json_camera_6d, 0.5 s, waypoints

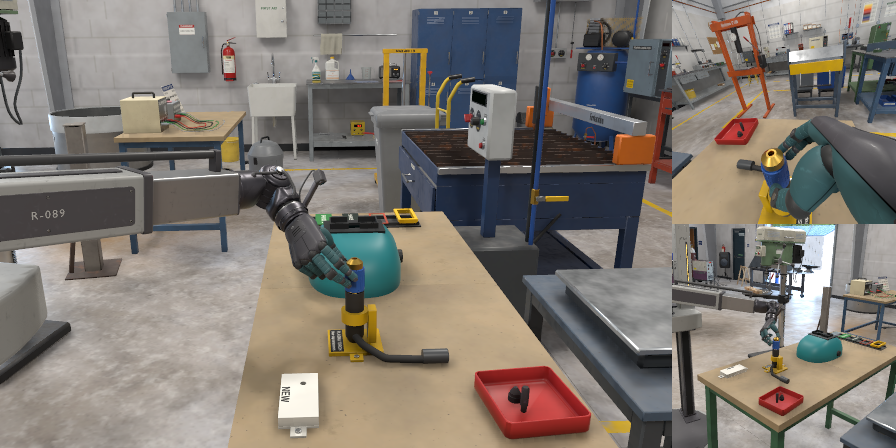R 23 87 1079, 72 67 18, -4 30 -95, 41, tips 10 21 121, 23 77 123, 6 77 123, -8 28 67, -17 30 59. Camera 553, -1 -95 -30
{"arm": {"position": [0.023, 0.087, 1.079], "rotation": [0.694, -0.677, -0.245, -0.042, 0.302, -0.952], "gripper": 0.041, "thumb": [0.010, 0.021, 0.121], "index": [0.023, 0.077, 0.123], "middle": [0.006, 0.077, 0.123], "ring": [-0.008, 0.028, 0.067], "little": [-0.017, 0.030, 0.059]}}

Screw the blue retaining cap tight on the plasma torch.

{"arm": {"position": [-0.025, 0.031, 1.056], "rotation": [0.693, -0.677, -0.247, -0.044, 0.303, -0.952], "gripper": 0.061, "thumb": [0.014, 0.010, 0.122], "index": [0.024, 0.086, 0.123], "middle": [0.006, 0.085, 0.123], "ring": [-0.008, 0.031, 0.077], "little": [-0.018, 0.032, 0.068]}}
